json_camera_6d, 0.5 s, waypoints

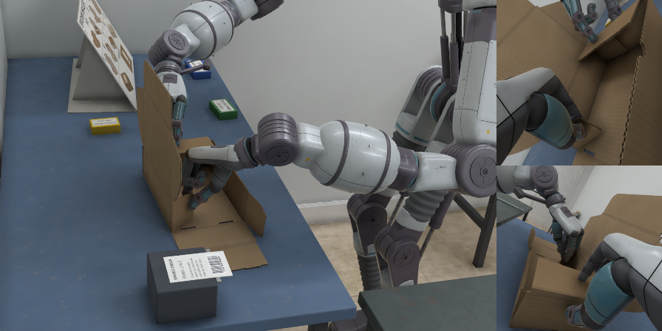R -171 -62 1704, 3 100 6, 3 6 -100, 30, tips 21 23 153, 22 93 155, 8 54 93. L -125 75 1547, -44 85 29, 82 51 -26, 0, tips 21 -50 152, 25 -66 155, 9 -56 78. Base. Camera 877, 6 -87 -49
{"right": {"position": [-0.171, -0.062, 1.704], "rotation": [0.999, -0.028, 0.028, 0.030, 0.062, -0.998], "gripper": 0.030, "thumb": [0.021, 0.023, 0.153], "index": [0.022, 0.093, 0.155], "middle": [0.008, 0.054, 0.093]}, "left": {"position": [-0.125, 0.075, 1.547], "rotation": [0.369, -0.124, 0.921, 0.819, 0.511, -0.260], "gripper": 0.000, "thumb": [0.021, -0.050, 0.152], "index": [0.025, -0.066, 0.155], "middle": [0.009, -0.056, 0.078]}, "base": [0.000, 0.000, 0.000]}

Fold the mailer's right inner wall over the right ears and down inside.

{"right": {"position": [-0.168, -0.054, 1.702], "rotation": [0.934, -0.130, 0.334, 0.348, 0.112, -0.931], "gripper": 0.030, "thumb": [0.021, 0.023, 0.153], "index": [0.022, 0.092, 0.155], "middle": [0.008, 0.054, 0.093]}, "left": {"position": [-0.125, 0.078, 1.549], "rotation": [0.373, -0.130, 0.918, 0.820, 0.509, -0.261], "gripper": 0.000, "thumb": [0.036, -0.077, 0.141], "index": [0.032, -0.034, 0.139], "middle": [0.009, -0.056, 0.078]}, "base": [0.000, 0.000, 0.000]}
